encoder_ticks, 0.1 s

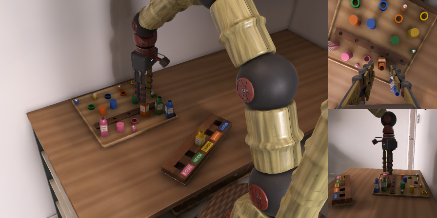R joints 22 29 15 87 0 48 -31, 626 -237 114, 1 0 -100, 16 -99 0, 42. Torso joints 177. Base. Camera -36 504 878, 47 -61 -65, -77 -63 4
2297,2377,2223,3035,2053,2595,1690,42,177,0,0,2048

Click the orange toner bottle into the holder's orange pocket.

2297,2381,2229,3038,2053,2583,1709,42,177,0,0,2048
